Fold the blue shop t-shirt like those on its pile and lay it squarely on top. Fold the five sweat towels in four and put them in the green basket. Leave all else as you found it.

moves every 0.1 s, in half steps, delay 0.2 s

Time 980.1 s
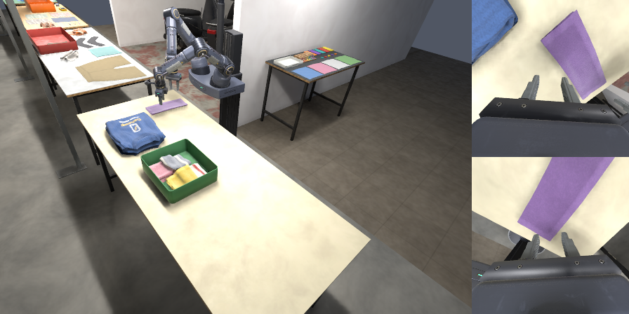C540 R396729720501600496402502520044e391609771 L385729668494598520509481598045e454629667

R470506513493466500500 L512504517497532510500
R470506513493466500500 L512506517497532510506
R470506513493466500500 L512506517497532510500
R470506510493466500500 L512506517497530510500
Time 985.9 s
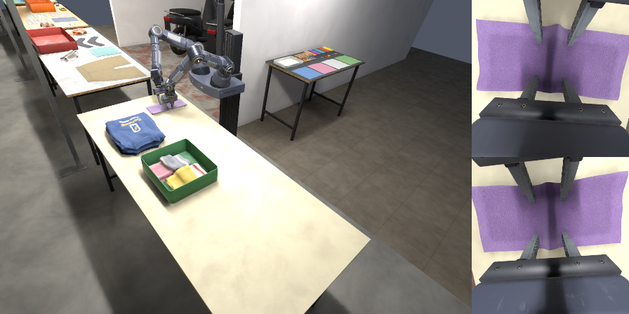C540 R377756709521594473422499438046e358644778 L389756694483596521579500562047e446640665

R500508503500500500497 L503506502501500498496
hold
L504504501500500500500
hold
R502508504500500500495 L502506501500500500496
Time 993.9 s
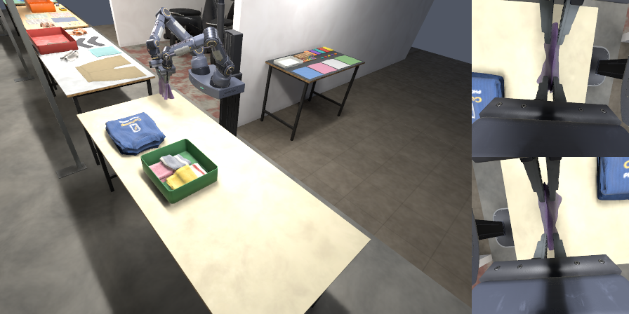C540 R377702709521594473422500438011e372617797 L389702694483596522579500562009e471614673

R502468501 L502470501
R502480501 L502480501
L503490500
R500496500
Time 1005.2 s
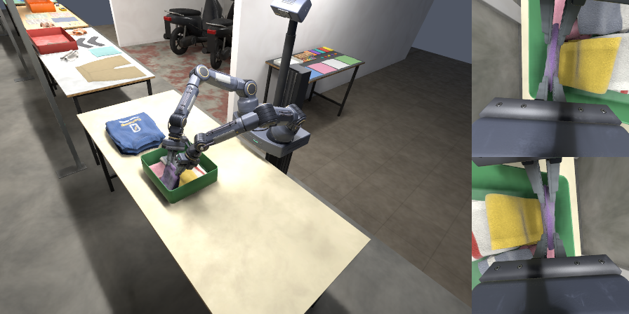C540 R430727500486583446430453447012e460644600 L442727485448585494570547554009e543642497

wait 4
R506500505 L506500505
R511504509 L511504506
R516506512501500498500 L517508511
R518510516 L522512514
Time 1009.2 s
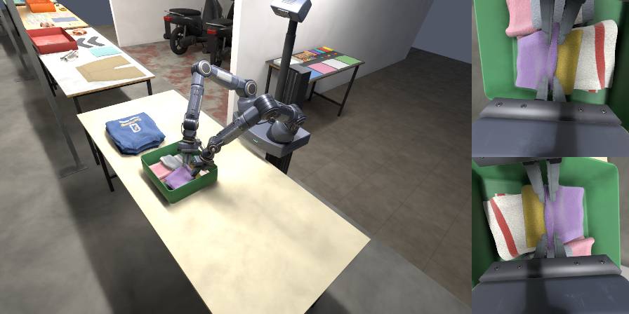C540 R448742515492585448428459444012e462638602 L460742499453588496572541556009e543634503

R498496499500500500504 L498496499500500500508
R495496496500500500513 L495496496500500500517
R492494497 L494494495
R492494497500500500516 L494494495500500500516
R495494496 L494494498
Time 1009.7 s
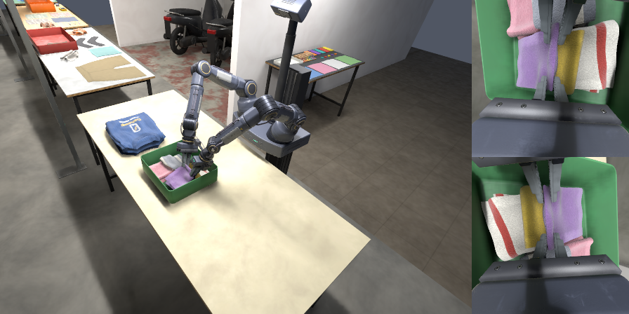C540 R447741514492585448428459444016e462638602 L459741498453588497572541556017e543635502

R498496496 L496496499
hold
hold
hold
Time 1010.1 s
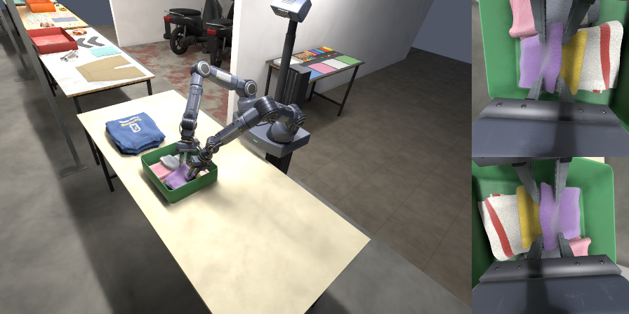C540 R446741513492585448428459444030e461639603 L458741498453588497572541556031e543636501

R502492507 L506492502
R504486511 L510484500
R504474518 L516472502
R504466521501500498500 L520466503
R507460523508500496500 L522460504505500494500
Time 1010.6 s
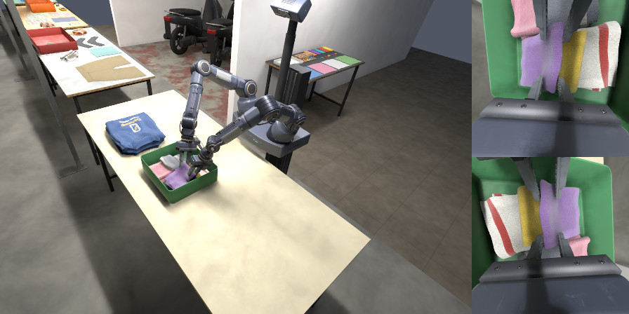C540 R446739515492585448428459444030e461638604 L459739498453588497572541556031e544634501

R511460521513500493500 L524460506510500487500
R511460521519502489500 L524458506514500485500
R511458521521502486500 L525458507517500485500
R514456521521502486500 L524458508518502483500
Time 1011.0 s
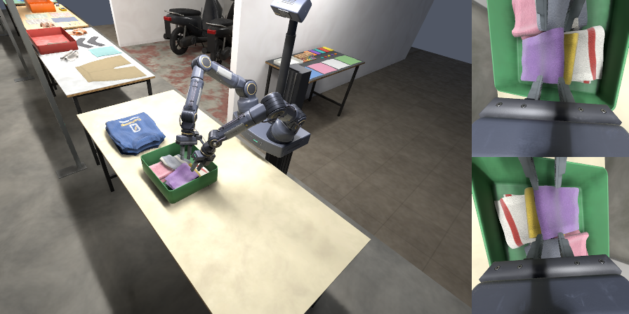C540 R447731519495589454426466442030e462633609 L463730498458591501574534558031e550630500

R514456521521502486500 L523456510516502482500
R514456518520502487500 L521456509515502484500
R515456517520502487500 L521456509515500484500
R515458517519500489500 L519458507515500484500
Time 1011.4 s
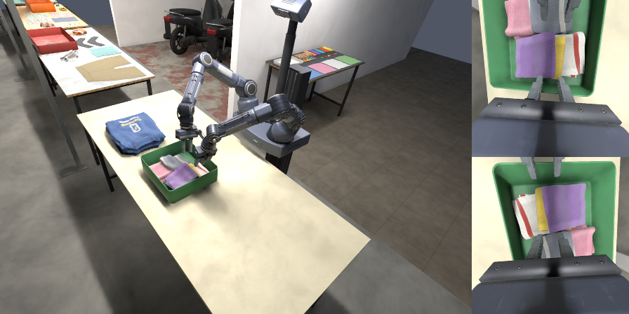C540 R450722524503595469422483439030e463630610 L468721500469594512578518560031e555630497

R513460515516500489500 L519460507513500487500
R511468511512502491500 L515468507510500490500
R508478506509502495500 L509478505508500493500
R505490504 L505490504
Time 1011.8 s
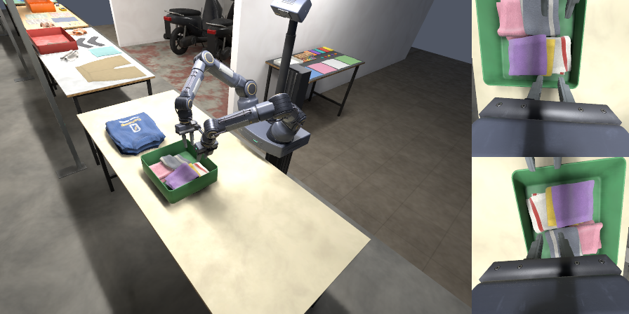C540 R452714526510597480421495438030e465628609 L471714501478595521579505561031e557629497

L503496502
hold
L502498501
R500498503500500500503
R503496510 L509498502498500499500
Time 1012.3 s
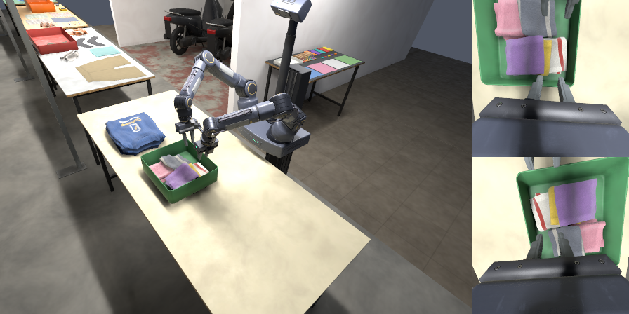C540 R453711527512598484421500439030e466628608 L473711502481595525579500561031e557628496

R507496518500500500509 L518496503498500499508
R512492534 L531492506497500498500
R515490547502500501517 L544490509497500498517
R518486559 L555486510495500496500
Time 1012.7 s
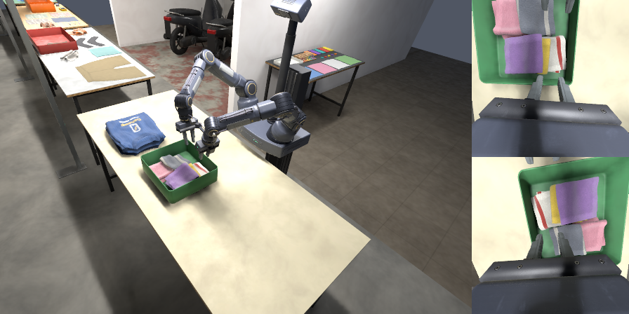C540 R453711530512598484421500439035e466627610 L475711502482595524579500561031e558627497

R520486566502500501509 L561486509495500496508
R520484569502500501500 L564486509495500496500
R520486569503500502508 L565486510495500496509
R520486569 L565486510494500495500
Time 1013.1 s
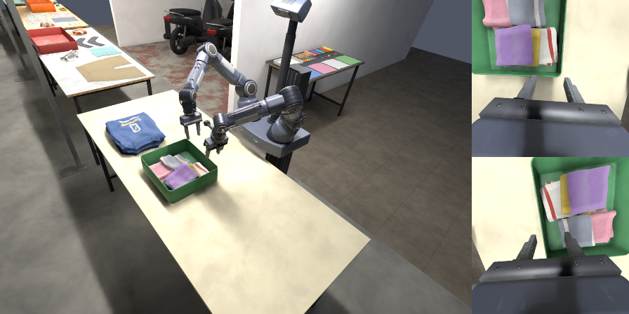C540 R457708542511598485421500439056e469620619 L487708504484597521579500561056e566621499

R520484569503500500509 L563486510494500495508
R519484570503500500500 L563486510495502496500
R519486570503500502508 L564484512495500496509
R520486569 L565486510494500495500
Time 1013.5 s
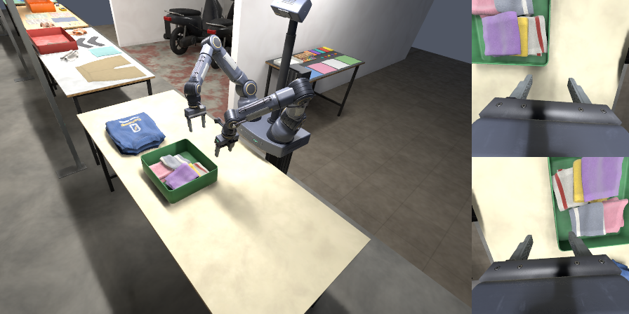C540 R460706555510598486421500439073e474613631 L498706506486598517579500561073e576613503

R520486569502498501506 L563486510495500494506
R520486563503500500500 L558488510496500495500
R517488551503500500500 L549488508497500498500
R512492537502500501503 L536492505497500498500
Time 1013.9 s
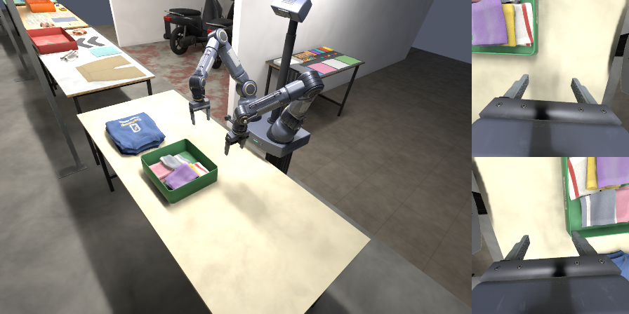C540 R465703571509599488421499439087e482607642 L513703508490599513579500561088e586607509

R509494525502500501500 L522494504
R505496514 L513498503
L506498502500500500503
L502498501
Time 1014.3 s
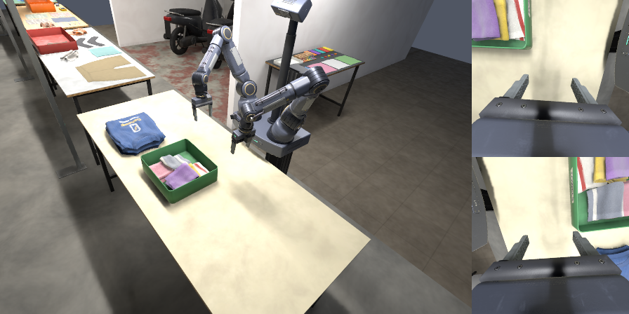C540 R467701578508599489421500439090e488604647 L520701509491599511579500561088e592604513

hold
hold
hold
hold
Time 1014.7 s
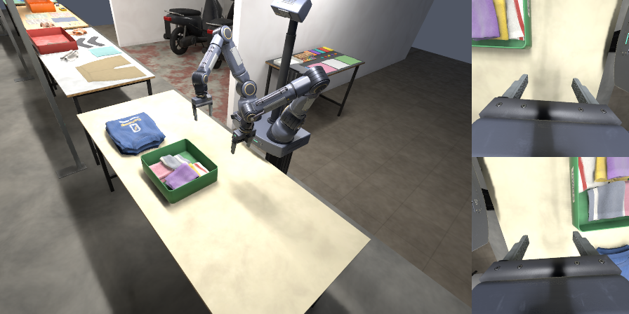C540 R467701579509599489421500439090e488604648 L520701509491599511579500561091e592604513

hold
hold
hold
hold
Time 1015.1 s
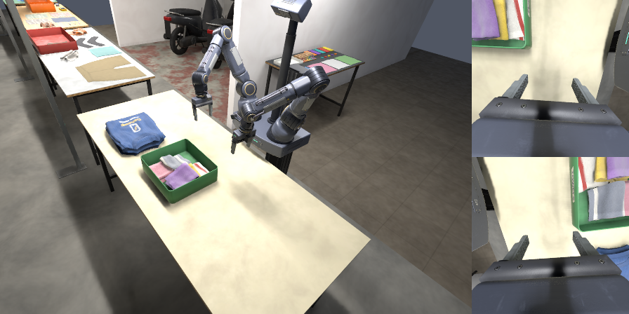C540 R467701579509599489421500439090e488604648 L520701509491599511579500561091e592604513

hold
hold
hold
hold
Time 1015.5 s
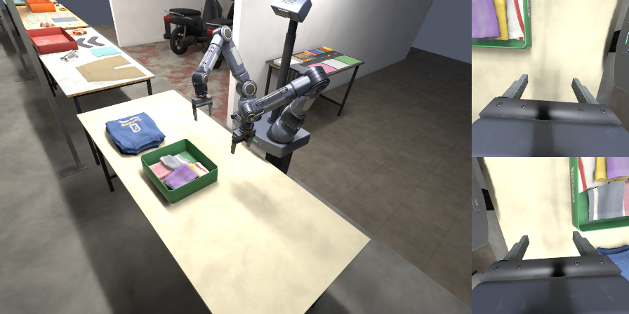C540 R467701579509599489421500439090e488604648 L520701509491599511579500561091e592604513

done
